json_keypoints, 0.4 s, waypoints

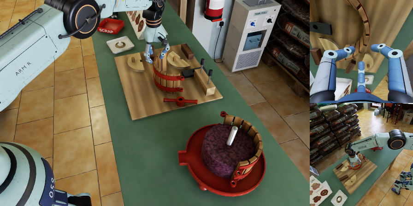R 540 432 902, 0 0 -100, -94 33 0, 48, tips 0 -26 147, 31 17 147, -30 18 147. Base. Camera 322 -356 1491, 17 65 -74, 96 -29 -3
{"arm": {"points": [539.9, 432.0, 1021.8, 572.4, 420.9, 901.8, 507.9, 443.5, 901.8], "thumb": [0.0, -26.1, 146.7], "index": [30.7, 17.5, 146.7], "middle": [-30.3, 17.6, 146.5]}, "base": [0.0, 0.0, 0.000]}

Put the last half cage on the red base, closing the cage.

{"arm": {"points": [538.7, 428.0, 980.5, 578.5, 415.5, 860.4, 499.3, 442.7, 860.6], "thumb": [0.0, -39.9, 146.3], "index": [34.6, 19.8, 146.7], "middle": [-34.3, 20.0, 146.5]}}
